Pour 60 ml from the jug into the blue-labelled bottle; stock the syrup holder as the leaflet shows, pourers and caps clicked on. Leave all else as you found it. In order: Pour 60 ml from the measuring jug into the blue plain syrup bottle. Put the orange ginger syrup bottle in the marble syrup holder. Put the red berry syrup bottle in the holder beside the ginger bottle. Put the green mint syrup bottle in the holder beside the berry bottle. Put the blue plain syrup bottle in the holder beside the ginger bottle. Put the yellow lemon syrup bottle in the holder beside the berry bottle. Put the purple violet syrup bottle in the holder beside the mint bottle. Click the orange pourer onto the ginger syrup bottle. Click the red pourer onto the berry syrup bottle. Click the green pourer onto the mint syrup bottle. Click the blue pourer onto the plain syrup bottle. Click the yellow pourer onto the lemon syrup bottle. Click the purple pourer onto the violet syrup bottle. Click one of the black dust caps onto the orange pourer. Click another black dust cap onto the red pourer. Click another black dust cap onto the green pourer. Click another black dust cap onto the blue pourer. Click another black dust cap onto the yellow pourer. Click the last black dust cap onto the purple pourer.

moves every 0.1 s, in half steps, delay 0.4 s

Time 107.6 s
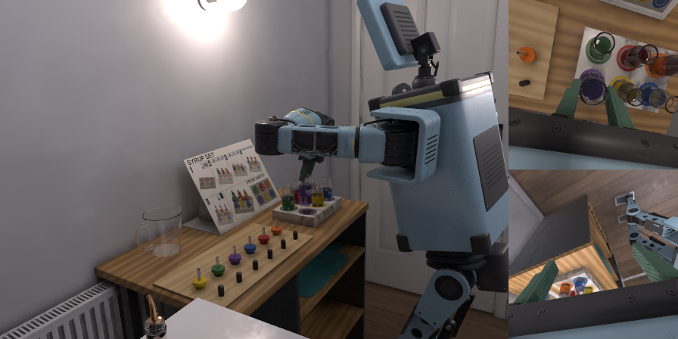C515 R643595686481597482569500427110e726560677 L542611620473595518556500583036e511555548

L502500499
L502504499498500501500
L502508499
L503510500
L503510498
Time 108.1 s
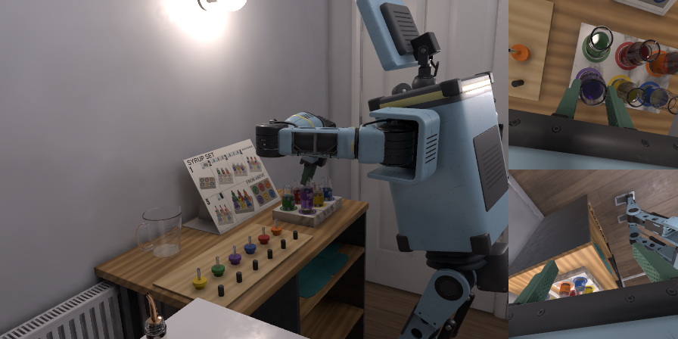C515 R642595686481597482569500427110e726560677 L543613621473595518556500583036e512557549

L502510499
L500508500
L500508500
L500510500
L500510500
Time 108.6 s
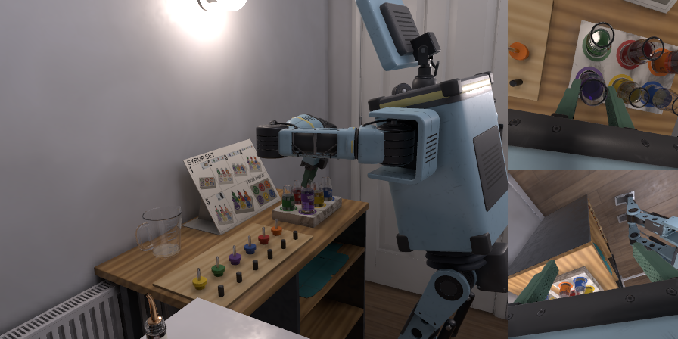C515 R642595686481597482569500427110e726560677 L543616621473595517556501583036e512558550

L502510499
L502512499
L500498500
hold
hold
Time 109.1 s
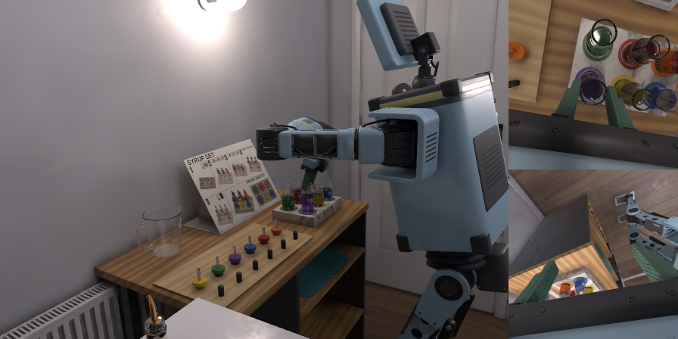C515 R642595686481597482569500427110e726560677 L543618621472594518556501583036e512560550

L502498499
hold
hold
L502502499
L502504499
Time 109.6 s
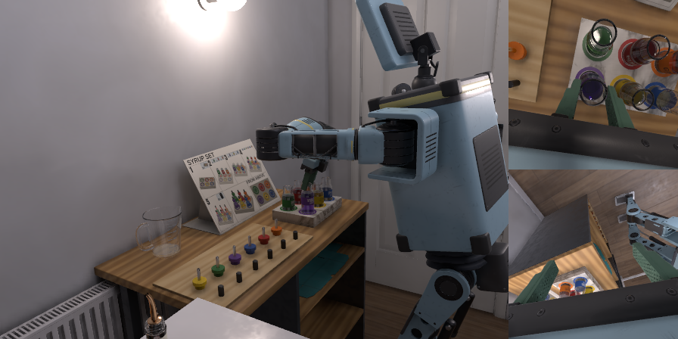C515 R642595686481597482569500427110e726560677 L543618621473595518556501583036e512560550

hold
hold
L502484499
L502466499500502500500
L501472502502502503500
